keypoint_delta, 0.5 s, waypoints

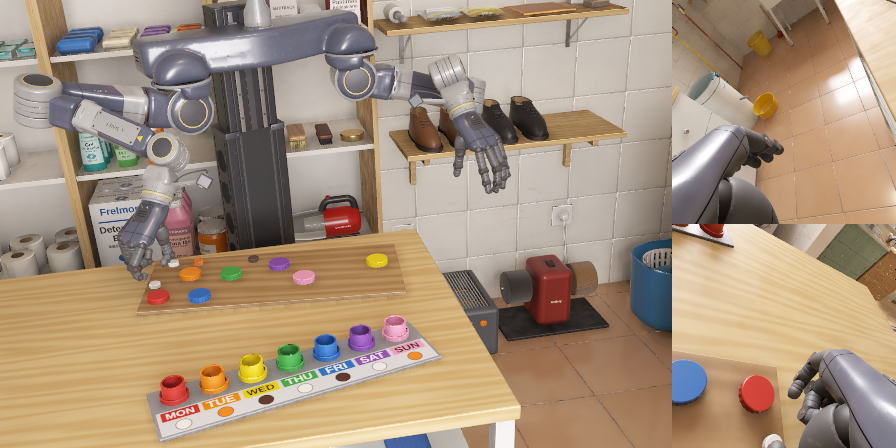R -393 647 1280, 0 100 0, -46 0 -89, 26, tips 16 18 107, 16 75 108, 7 43 74, -10 40 66, -21 39 59. L 253 579 1498, 0 100 0, -47 0 89, 96, tips 15 12 123, 21 -106 124, 4 -106 125, -13 -107 122, -28 -104 102. Base. Camera 691, -3 40 91, 100 7 0

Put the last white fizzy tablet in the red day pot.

R491525520499500494496500506t500500500i500500500m500500500r500500500l500500500 L500500500
